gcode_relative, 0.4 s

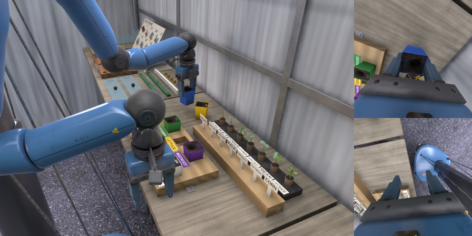R 260 -222 1002, 0 0 -100, -98 -17 0, 67. L 510 393 962, 0 1 -100, 91 41 1, 56. Base. Camera 218 -656 1457, 20 84 -50, 97 -23 -1

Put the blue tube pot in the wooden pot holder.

T2 G91 G1 X-35.2 Y-40.9 Z46.1 A-0.4 B0.0 C29.2 S52.5
